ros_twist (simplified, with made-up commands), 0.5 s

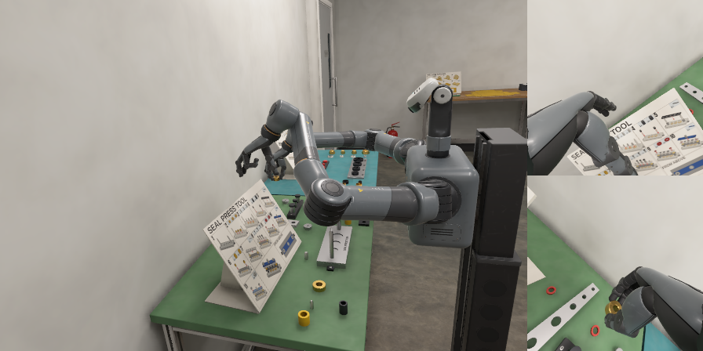R 659 -278 200, 1 -1 -100, 99 12 1, 21, tips 17 29 123, 25 65 124, 6 67 124, -14 43 56. L 599 92 355, 0 0 -100, -100 0 0, 96, tips 17 13 122, 29 -106 123, 6 -107 125, -13 -40 67. Base. Camera 201 1117 721, 33 -89 -33, -94 -32 -10

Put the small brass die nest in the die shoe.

right_twist: {linear: {x: -0.118, y: 0.183, z: 0.042}, angular: {x: 0.00, y: -0.02, z: 0.38}}
right_gripper: {position: 0.006}
right_thumb: {thumb_x: 0.000, thumb_y: 0.000, thumb_z: 0.000}
right_index: {index_x: 0.000, index_y: 0.000, index_z: 0.000}
right_middle: {middle_x: 0.000, middle_y: 0.000, middle_z: 0.000}
right_ring: {ring_x: 0.000, ring_y: 0.000, ring_z: 0.000}
left_twist: {linear: {x: 0.000, y: 0.000, z: 0.000}, angular: {x: 0.00, y: 0.00, z: 0.00}}
left_gripper: {position: 0.096}
left_thumb: {thumb_x: 0.000, thumb_y: 0.000, thumb_z: 0.000}
left_index: {index_x: 0.000, index_y: 0.000, index_z: 0.000}
left_middle: {middle_x: 0.000, middle_y: 0.000, middle_z: 0.000}
left_ring: {ring_x: 0.000, ring_y: 0.000, ring_z: 0.000}
cmd_vel: {linear: {x: 0.000, y: 0.000}, angular: {z: 0.000}}
